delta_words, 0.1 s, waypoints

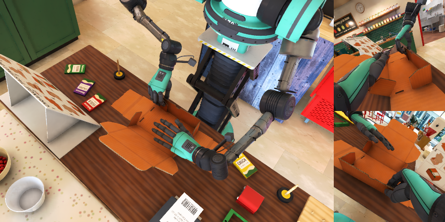R 43 809 656, 16 98 -11, -56 0 -83, 2, tips 17 41 123, 19 59 125, 4 57 124, -12 55 121, -28 57 109. L 95 812 476, -17 86 49, 78 42 -46, 30, tips 56 -104 74, 27 -144 96, 4 -153 102, -18 -145 97, -40 -121 88. Base. Camera 1750, 5 80 60, 100 -6 0

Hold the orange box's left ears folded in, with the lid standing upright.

R left 1 down 4 away 1 tipaway 0 close 2t501532482i501478490m501488494r500496498l500501500 L right 2 down 8 ccw 1 open 1t500500500i500500500m500500500r500500500l500498497 B500500500
